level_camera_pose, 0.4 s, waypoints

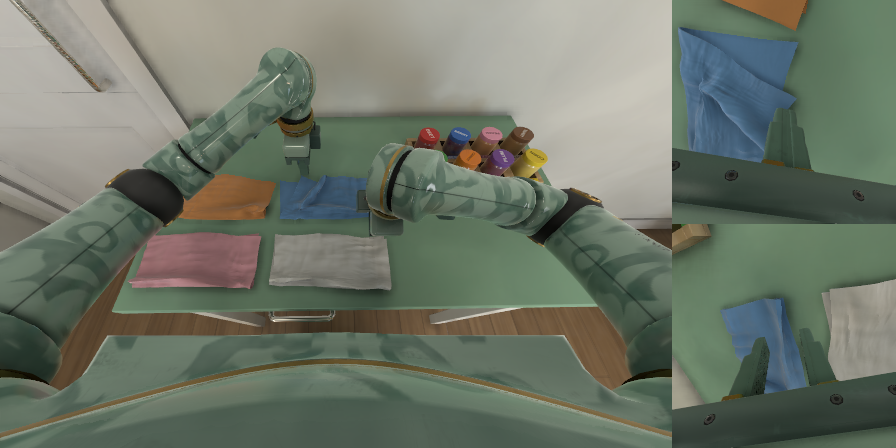R 79 391 240, 1 92 39, 0 39 -92, 33. L -77 418 373, 0 100 0, 0 0 100, 0. Base. Head 0 62. Camera 1283, 0 88 47, 100 0 0
R520598310501592539500539408033 L481604343500600500500500600000 B500500500 E500500

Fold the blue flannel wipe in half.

L481611345500600501500499600000
